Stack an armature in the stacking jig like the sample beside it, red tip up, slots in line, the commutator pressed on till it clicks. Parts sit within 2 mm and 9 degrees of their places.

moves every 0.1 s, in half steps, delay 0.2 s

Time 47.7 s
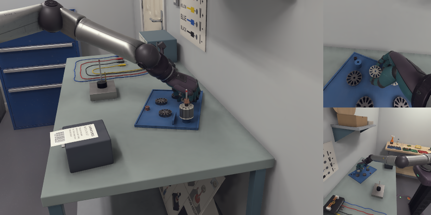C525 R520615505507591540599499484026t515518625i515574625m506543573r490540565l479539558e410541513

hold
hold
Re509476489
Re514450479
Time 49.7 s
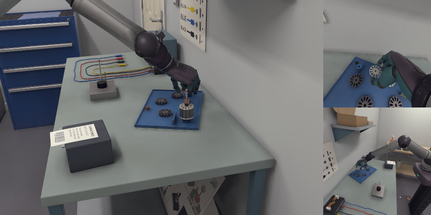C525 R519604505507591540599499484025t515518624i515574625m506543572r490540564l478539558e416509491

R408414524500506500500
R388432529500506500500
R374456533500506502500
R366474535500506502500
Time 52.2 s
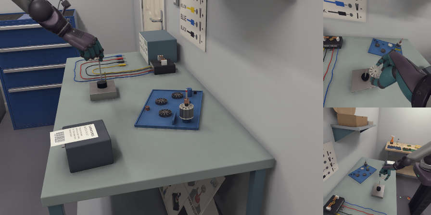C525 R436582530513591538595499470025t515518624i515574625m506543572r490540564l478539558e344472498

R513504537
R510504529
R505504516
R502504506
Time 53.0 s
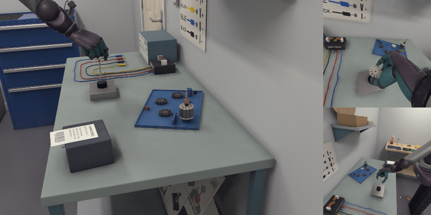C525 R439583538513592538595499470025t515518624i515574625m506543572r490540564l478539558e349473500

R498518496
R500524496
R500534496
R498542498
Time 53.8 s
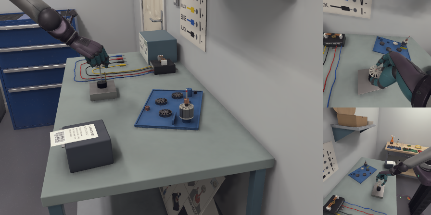C525 R439591538513591538595499470025t515518624i515574625m506543572r490540564l478539558e345483512

R500552496
R500550496
R498540498e481564538
R500528498t500502500m500500499r500501499e484548527
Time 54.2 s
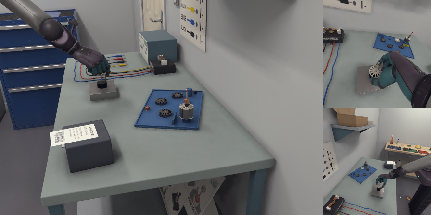C525 R439601538513592538595499470025t515518624i515574625m506543572r490540564l478539558e341494522

R500516498t500501500i500499500r500500499e489532517
R500510496t500499500i500501500m500500501r500499500e497516508
R498504498t500497500i500504500m500500501r500499501
Rt500496500
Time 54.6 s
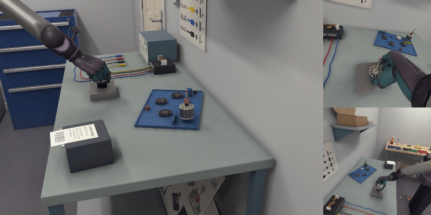C525 R439607538513592538595499470026t515518624i515574625m506543571r490541563l478539558e339503527

Rt500497500i500503500
Ri500502500m500500501r500501501l500500501
Rm500500502
Rr500500502l501500502
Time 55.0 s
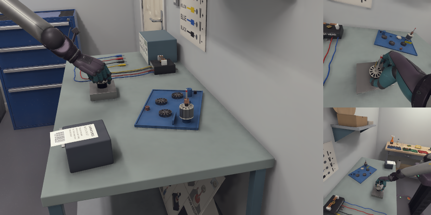C525 R439607538513591538595499470031t515515624i515579625m506543572r490540564l478539558e338504527

R498492494
R497480486r500500501
R492460475
R489440463
R494426452
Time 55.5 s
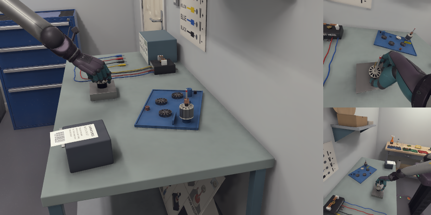C525 R439606537513591538595499470032t515514624i515579625m506543574r490540566l479539560e338503527

R507420445e517412436
R534432445496498502500e549418436
R564456450490496503500e593424436
R589480456484494505500e640428422
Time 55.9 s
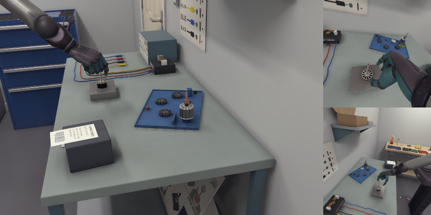C525 R438594530513591538595499470032t515514624i515579625m506543574r490540566l479539560e339491519

R597492466480492504500e664432402
R596494470482492504500e663442390
R592492474482492502500e646462393
R600494472482494504500e635484406
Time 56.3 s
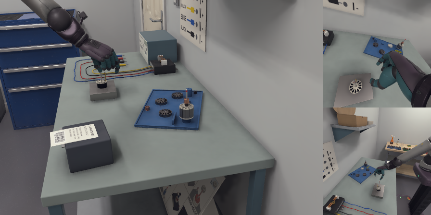C525 R451592523509595530596500473032t515514624i515579625m506543574r490540566l479539560e357479507

R616498468478492506500e633506415
R631504463474492506500e636526420
R639510460472490506500e633542431
R631526461474490506500e618556452
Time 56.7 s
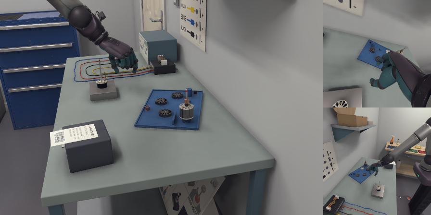C525 R468591519506598520597499478032t515514624i515579625m506543574r490540566l479539560e380475491

R612544467480492506500
R582564473
R555576481494498501500
R529572488
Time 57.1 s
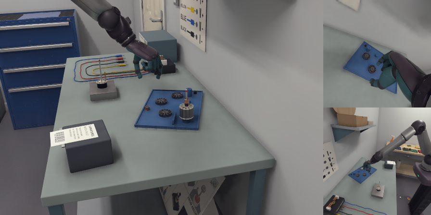C525 R489596513501600507598500483032t515514624i515579625m506543574r490540566l479539560e400483482

R513558493
R504538498
hold
hold
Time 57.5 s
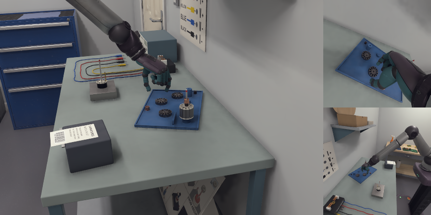C525 R494606511501600505599500483032t515514624i515579625m506543574r490540566l479539560e408492485

hold
hold
R505508490
R511516483
R514524479
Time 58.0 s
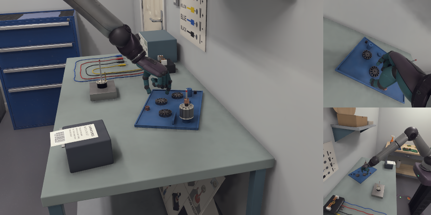C525 R494609511501600505599499483032t515514624i515579625m506543574r490540566l479539560e409494487

R512528481
R507528487
R503526494t500505500i500495500
R500518498
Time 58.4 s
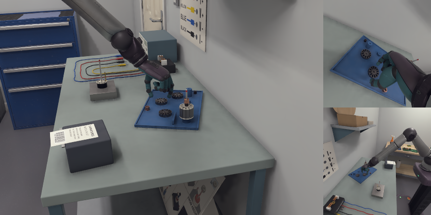C525 R496612509501600505599500483032t515514624i515579625m506543574r490540566l479539560e411496487

R498512496i500495500
R498504498500498500500t500504500i500495500
Rt500501500i500499500
Rt500505500i501495500m500500499r500500499l500500499
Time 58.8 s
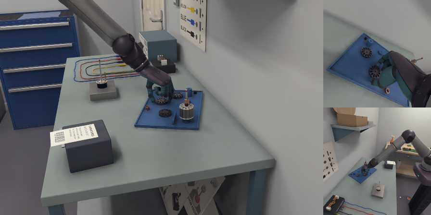C525 R497616508501600505599500483026t515518624i515575625m506543574r490540566l479539560e412499489

Rt500509499i501490499m500500497r500500497l500500497
hold
Rt500510498i501489498m500500497r500500497l501500497
R498494498t500511498i501489498m500500497r500500497l501501498
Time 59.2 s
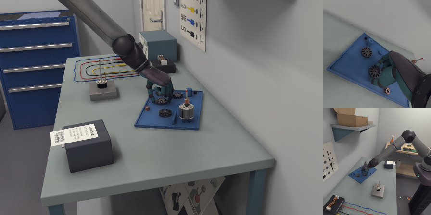C525 R497616508501600505599499484025t515519624i515574626m506543572r490540565l479539558e412499489

R498480498t501511498m500500497r500500497l501501498
R498458498m500500497r500500497l500500498
R498432498
R490408499500502500500m500500497r500501497l500500498e480444452
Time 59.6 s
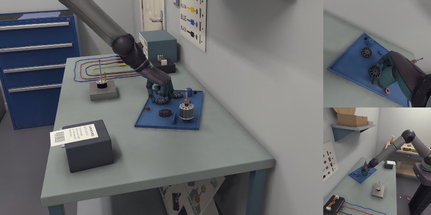C525 R497616508501600505599500484024t515520624i515574625m506543568r490540561l479540555e412498488

R480390504500504500500
R461384511500506500500
R439388519500506500500m500501498r499501499l500501499
R416404529500508500500
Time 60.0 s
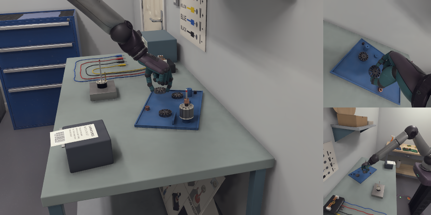C525 R496605508501600505599499483024t515520624i515574625m506543566r491540558l479540553e408490482

R397422537500508500500
R381444540500508502500m500501499r500501499l500501499
R371464543500508502500e418454509
R367478543500508502500e422462509
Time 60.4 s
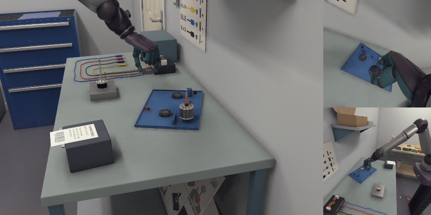C525 R487588512502600505598499480024t515520624i515574625m506544563r490541557l479541552e396478480

R365486545500510500500e427468510
R367488543500510500500
R371490543500508500500
R383490538500506502500
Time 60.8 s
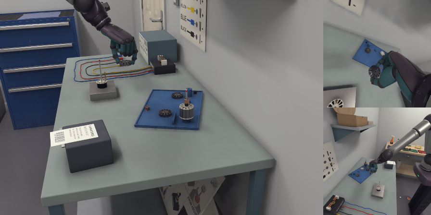C525 R466582519502600505597500475025t515520624i515574625m506545563r490542556l478542551e383471482

R398492533
R420492525
R439494517
R461496511500500500500
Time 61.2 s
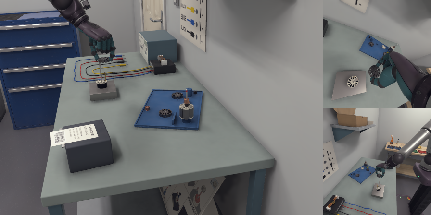C525 R446581527502600505596499471025t515520624i515574625m506545563r490542556l478542551e373468482

hold
hold
hold
hold
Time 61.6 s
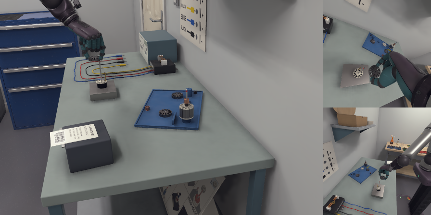C525 R437580530502600505595500470025t515520624i515574625m506545563r490542556l478542551e370467482

R501498506
R505498518
R509500531
R511502539
R511502539
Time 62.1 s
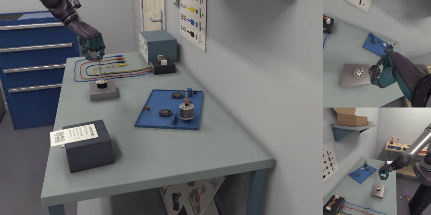C525 R437580531502600505596500470025t515520624i515574625m506545563r490542556l478542551e370467483

R508502529
R505502518t500510499i502489498r500501499
R502504506
R500506500
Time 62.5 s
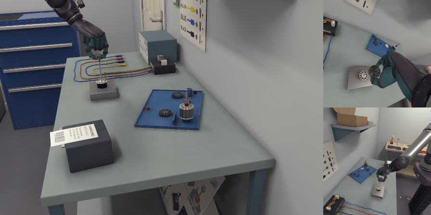C525 R439581538502600505596500470025t515520624i515574625m506545563r490542556l478542551e372469487

R500506498
R498508498
R498510498502500500500
R498516496508500497500
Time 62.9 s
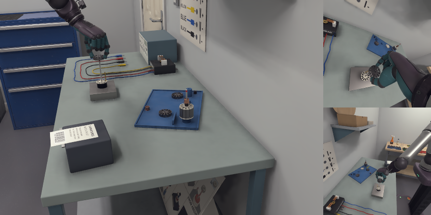C525 R439582539502600505596500470025t515519625i515573625m506545563r490543556l478542551e373470488

R497524492516500495500
R497534490525500492500
R497542488531500489500
R495546490
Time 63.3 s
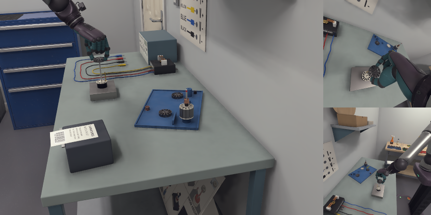C525 R439584539503600508596500470025t515519625i515573625m506545563r490543556l478542551e373471489

R495550492514500497500
R496550496
R498550496e511526537
R498548496e511528537
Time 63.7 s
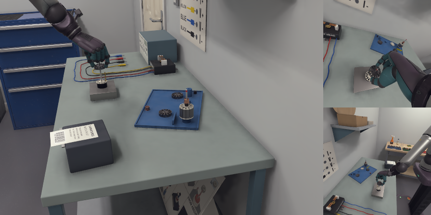C525 R439591538507598521596499470025t514519625i515573625m506545563r490543556l478542551e371472493

R498546498t502511498e509528537
R500538498e505526532
R500528498t501508499i500492499e502520524
R500516498t500503500i500497500e501512516
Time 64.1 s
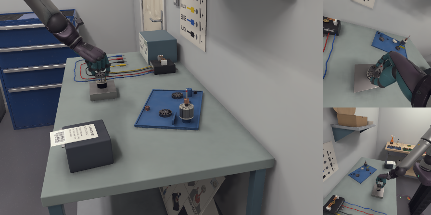C525 R439599538507597522595500470025t514519625i515573625m506545563r490543556l478542551e373476499

R498508498t499499500i500501500e501506508
Rt500497500i501503500e500504504
Rt500495500i501505500
Rt500494500i500506500m500499505r500498504l501498502
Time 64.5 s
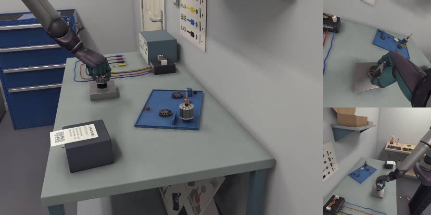C525 R439604538507597522595500470026t515519625i515574626m506545563r490543556l478542551e373479502

Rt500497500i500503500m500498507r500499503l501497503
Rm500499508r500498507l501498506
Rm500500506r500499504l500499505
R497492492m500500504
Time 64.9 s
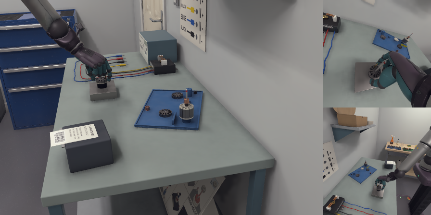C525 R439604538507597522595500470034t514513625i515580626m506544567r490541558l479540553e373479502

R495482484m500500503r500500502l500500502
R492464473l500500502
R489444459r500500502
R497434444r500500502
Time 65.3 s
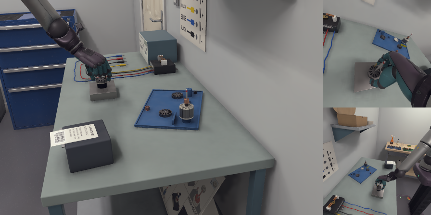C525 R438603537507597522595500470034t515513625i515580626m506543573r490540563l479539558e373478501

R512432433
R542446422498494500500
R575468417494488501500
R601486415492480501500
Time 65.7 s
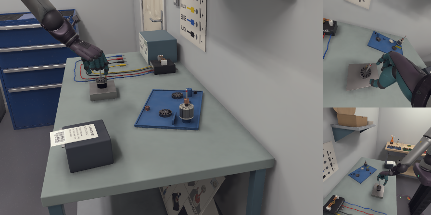C525 R438594530507597522595500470034t515513625i515580626m506543574r490540565l478539559e370471492

R617498416490476501500
R623502413488474501500
R623502413488474501500
R623502415488474501500
